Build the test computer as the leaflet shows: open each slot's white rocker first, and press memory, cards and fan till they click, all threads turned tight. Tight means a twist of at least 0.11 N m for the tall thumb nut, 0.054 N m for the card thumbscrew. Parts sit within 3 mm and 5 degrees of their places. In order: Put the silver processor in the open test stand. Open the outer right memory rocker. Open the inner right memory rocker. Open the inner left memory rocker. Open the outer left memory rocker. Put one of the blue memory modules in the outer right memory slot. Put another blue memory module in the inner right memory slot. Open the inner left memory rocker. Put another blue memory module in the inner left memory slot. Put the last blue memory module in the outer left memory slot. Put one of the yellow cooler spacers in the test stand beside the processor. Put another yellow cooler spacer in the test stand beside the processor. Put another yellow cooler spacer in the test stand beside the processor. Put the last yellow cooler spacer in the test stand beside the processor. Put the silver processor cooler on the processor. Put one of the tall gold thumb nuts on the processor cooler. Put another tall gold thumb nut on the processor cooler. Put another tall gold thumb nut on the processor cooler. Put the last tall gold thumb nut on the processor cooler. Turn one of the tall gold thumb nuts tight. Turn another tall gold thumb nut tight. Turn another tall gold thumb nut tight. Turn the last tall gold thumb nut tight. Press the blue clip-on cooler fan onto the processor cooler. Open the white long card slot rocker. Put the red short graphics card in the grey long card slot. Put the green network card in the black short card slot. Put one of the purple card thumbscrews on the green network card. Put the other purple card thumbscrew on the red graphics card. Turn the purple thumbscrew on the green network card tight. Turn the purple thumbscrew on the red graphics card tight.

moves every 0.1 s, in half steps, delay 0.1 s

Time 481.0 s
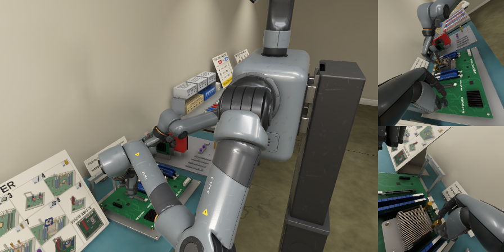C525 R453654487499600500400499501000t517535624i525559625m506545563r486543556e560604528 L451645427501600499505499400000t517464624i524444625m506456575r487460567e506605336

R504502498502608499500e476552400
R504502498502588499500
R502502499503546501500
hold
hold
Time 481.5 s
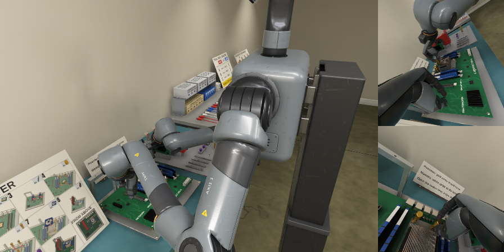C525 R454654486499600501425498566001t517535624i525559625m506545563r486543556e556616507 L451645427501600499505499400000t517464624i524444625m506456575r487460567e506605336

hold
Rt502508497i499491497
Rt500501500i500499500
Rt500499500i500501500
Rt500498500i500502500
Rt500497500i500502500
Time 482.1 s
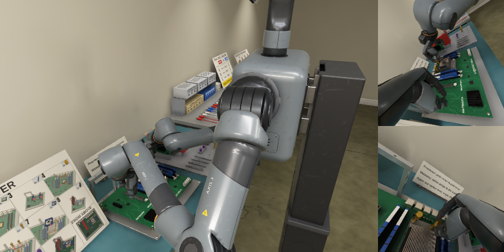C525 R454654486499600501425498566002t517534623i525561625m506545563r486543556e556616506 L451645427501600499505499400000t517464624i524444625m506456575r487460567e506605336

Rt500496500i500502500
Rt500494501i500503500
Rt500494501i500502500
Rt500493501i500501500
Rt500492501
R502492499t499492501
R502476499t499492501
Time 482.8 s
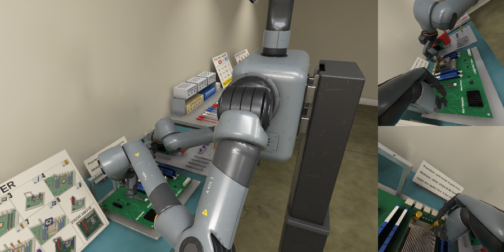C525 R454654487499600501425498566006t517533623i525564625m506545563r486543556e556616506 L451645427501600499505499400000t517464624i524444625m506456575r487460567e506605336

R502460499t499492501
R500452500t500499500m500499505r500498504
R500454500t500502500m500498507r500497506
R498460501t500504500m500499508r500498507
R498470501m500500506r500499506
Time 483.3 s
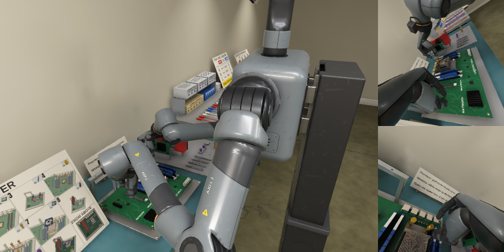C525 R454643486499600501425498566011t516526624i525564625m506543569r487541561e555616506 L451645427501600499505499400000t517464624i524444625m506456575r487460567e506605336

Rm500500505r500500504
Rm500500503
Rr500500501
Rr500500501
R506496504499498498500t500498500i500501500
R517488512499494498500
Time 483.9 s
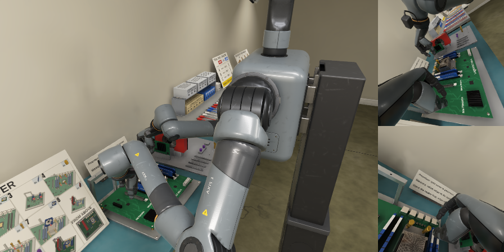C525 R454640487499600501425499566009t516529624i525564625m506544575r487540566e553615506 L451645427501600499505499400000t517464624i524444625m506456575r487460567e506605336

R529484524500492500500e529494528
R540486536500490500500i500501500
R554492547500486500500
R567496556500482500500
R575498563500482500500
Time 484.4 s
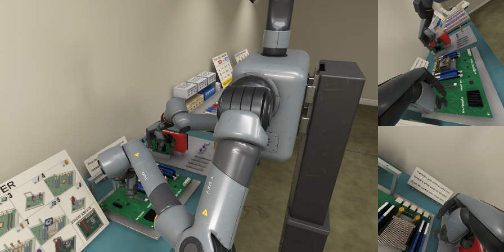C525 R465637496499600501418499558011t516527624i525566625m506544575r487540567e564614514 L451645427501600499505499400000t517464624i524444625m506456575r487460567e506605336

R577500567500480500500
R580502568499480498500e610450547
R580504568499480498500
R580504568500480500500
R580502568500480500500
